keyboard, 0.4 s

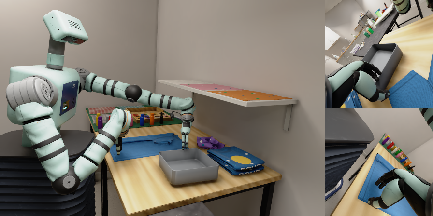R -185 414 927, 0 100 0, -16 0 99, 35, tips 12 16 105, 18 63 106, 3 63 105. L 120 394 969, 1 100 -5, 4 5 100, 38, tips 12 -15 104, 19 -71 105, 4 -60 104. Base. Camera 1242, 1 22 98, 100 -4 0

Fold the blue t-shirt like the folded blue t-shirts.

R> d2 f1 L> d2 f10 w2 i2 x9 index 0 5 -2 middle -1 -3 1
